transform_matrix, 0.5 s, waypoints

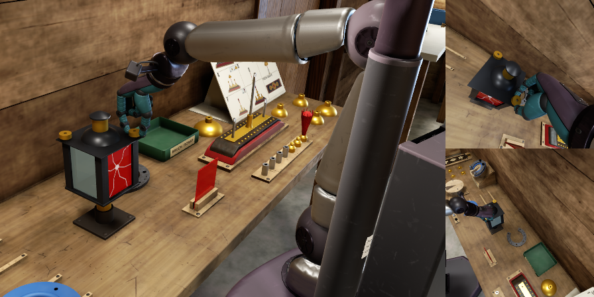R 484 138 231, 0 0 -100, 97 23 0, 7, tips 10 31 124, 21 63 126, 7 45 70, -10 41 62, -22 40 56. Camera -295 596 665, 65 -60 -46, -64 -76 8
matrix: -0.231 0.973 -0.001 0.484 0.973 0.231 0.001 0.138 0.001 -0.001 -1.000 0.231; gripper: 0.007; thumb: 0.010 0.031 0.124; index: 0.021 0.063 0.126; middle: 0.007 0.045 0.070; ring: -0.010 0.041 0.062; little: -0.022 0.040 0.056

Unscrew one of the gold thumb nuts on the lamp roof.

matrix: -0.231 0.973 -0.004 0.483 0.973 0.231 0.000 0.138 0.001 -0.004 -1.000 0.231; gripper: 0.000; thumb: 0.000 0.033 0.124; index: 0.030 0.058 0.126; little: -0.021 0.040 0.055
